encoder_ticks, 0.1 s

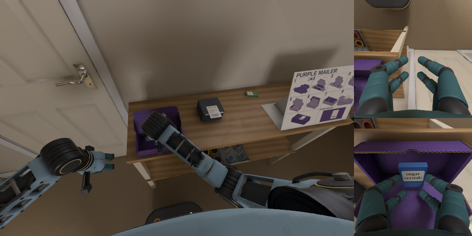R joints 17 -3 -44 106 -8 -102 -48, 452 3 891, 42 0 -91, 1 100 0, 43, tips 18 -29 131, 19 30 131, -19 21 129, -19 -20 129. L joints 5 60 -28 140 43 -92 -36, 350 232 894, 22 0 -97, 0 100 0, 18, tips 19 17 131, 19 -17 131, -19 -17 131, -19 17 131. Torso joints 733. Base. Head -12 53. Camera 125 -13 1425, 59 -12 -80, -20 -98 0
2237,2012,1550,3250,1952,892,1503,43,18,-29,131,19,30,131,-19,21,129,-19,-20,129,2105,2728,1728,3638,2543,996,1644,18,19,17,131,19,-17,131,-19,-17,131,-19,17,131,733,0,0,2048,1917,2649

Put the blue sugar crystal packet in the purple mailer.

2231,2018,1550,3232,1953,918,1506,29,18,-25,129,19,21,130,-19,21,130,-19,-20,129,2105,2728,1728,3638,2543,995,1644,18,19,17,131,19,-17,132,-19,-18,131,-19,17,131,733,0,0,2048,1918,2648
